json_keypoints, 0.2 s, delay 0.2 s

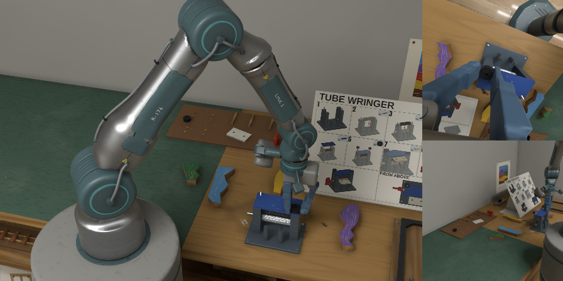R 396 -288 123, 0 0 -100, -29 96 1, 25. Base. Camera -662 -732 1238, 66 43 -62, 52 -85 -3
{"arm": {"points": [396.8, -288.2, 243.2, 402.7, -309.2, 123.1, 389.8, -266.1, 123.3]}, "base": [0.0, 0.0, 0.000]}

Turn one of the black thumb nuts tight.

{"arm": {"points": [406.9, -290.2, 242.7, 397.4, -302.9, 122.6, 417.0, -275.6, 122.8]}}
